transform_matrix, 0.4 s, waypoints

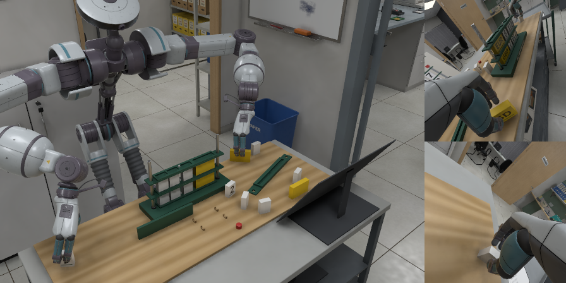R 695 -488 73, -12 -21 -97, 85 -52 0, 33, tips 21 31 153, 30 84 155, 6 85 155. L 564 320 72, 1 0 -100, -71 71 0, 33, tips 21 -31 153, 30 -84 155, 6 -85 155. Base. Camera 1683 -665 988, -69 52 -51, 60 80 0
right matrix: 0.509 0.852 -0.125 0.695 0.826 -0.524 -0.208 -0.488 -0.243 0.003 -0.970 0.073; gripper: 0.033; thumb: 0.021 0.031 0.153; index: 0.030 0.084 0.155; middle: 0.006 0.085 0.155
left matrix: -0.709 -0.705 0.006 0.564 -0.705 0.709 0.000 0.320 -0.005 -0.004 -1.000 0.072; gripper: 0.033; thumb: 0.021 -0.031 0.153; index: 0.030 -0.084 0.155; middle: 0.006 -0.085 0.155
base: 0.000 0.000 0.000

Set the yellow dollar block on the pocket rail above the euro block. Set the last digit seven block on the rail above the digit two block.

right matrix: 0.509 0.852 -0.123 0.694 0.826 -0.524 -0.208 -0.488 -0.242 0.004 -0.970 0.058; gripper: 0.022; thumb: 0.022 0.036 0.153; index: 0.029 0.077 0.155; middle: 0.006 0.078 0.155
left matrix: -0.709 -0.705 0.008 0.564 -0.705 0.709 -0.001 0.320 -0.005 -0.006 -1.000 0.057; gripper: 0.021; thumb: 0.021 -0.036 0.153; index: 0.030 -0.077 0.155; middle: 0.006 -0.077 0.155
